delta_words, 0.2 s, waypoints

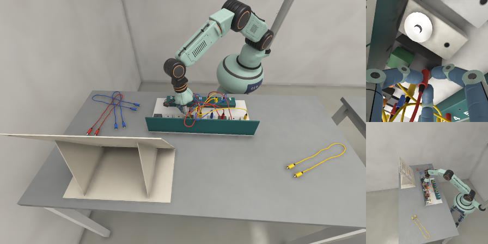R 17 626 619, 24 97 -7, 5 6 100, 15, tips 0 -15 132, 15 8 142, -12 8 132. Base. Camera 688, -2 74 67, 100 2 0

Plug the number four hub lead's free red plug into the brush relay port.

R down 1 tipaway 0 close 15t500505497i500500500m505493495 B500500500
